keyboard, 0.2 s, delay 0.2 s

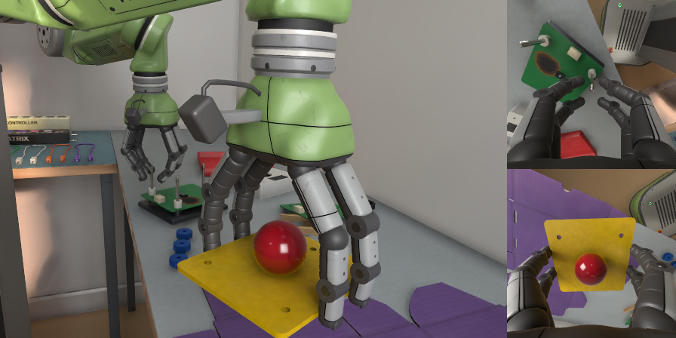R 27 156 292, 0 100 0, -70 0 71, 110, tips 19 -64 148, 18 62 147, -18 62 147, -18 -64 147. L -175 204 718, 1 99 10, -99 0 16, 20, tips 18 18 147, 18 -18 147, -18 -18 146, -18 18 147. Base. Camera 270, 1 26 97, 100 -4 0

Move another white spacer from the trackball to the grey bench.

R> x14 L> f7 x13 thumb 0 -3 0 index 0 2 0 middle 0 3 0 ring 0 -3 0
